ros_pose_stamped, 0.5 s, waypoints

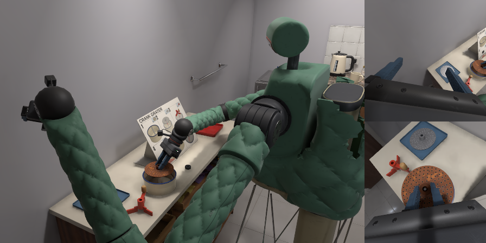R 541 203 116, 28 55 -79, 89 -45 0, 27. L 568 671 496, 80 -31 -51, -53 -78 -35, 110. Camera -222 1087 834, 53 -75 -39, -81 -58 0
right_pose: {position: {x: 0.5414, y: 0.2035, z: 0.1159}, orientation: {x: -0.807, y: -0.494, z: -0.275, w: 0.171}}
right_gripper: {position: 0.0271}
left_pose: {position: {x: 0.5682, y: 0.6706, z: 0.4963}, orientation: {x: -0.802, y: 0.334, z: -0.495, w: 0.011}}
left_gripper: {position: 0.1100}

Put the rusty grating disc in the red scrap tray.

right_pose: {position: {x: 0.5477, y: 0.1329, z: 0.1655}, orientation: {x: -0.819, y: -0.476, z: -0.277, w: 0.164}}
right_gripper: {position: 0.0136}
left_pose: {position: {x: 0.5685, y: 0.6699, z: 0.4965}, orientation: {x: -0.801, y: 0.335, z: -0.496, w: 0.012}}
